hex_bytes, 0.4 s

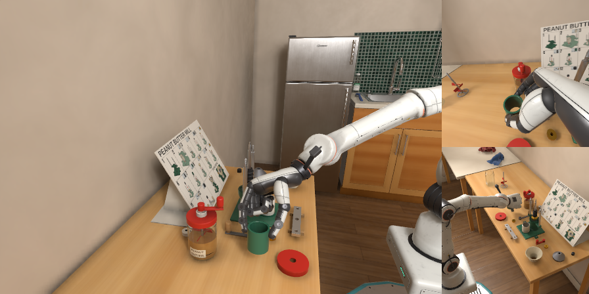R 96 455 611, -25 74 -63, -93 0 37, 31, tips 21 31 176, 21 102 178, 9 64 89, -14 61 80, -31 60 72. Base. Camera 568, 0 34 94, 100 1 0

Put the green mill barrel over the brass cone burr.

8C27E73726C9816957E11800800800800800800800800800800800800800800800800800800
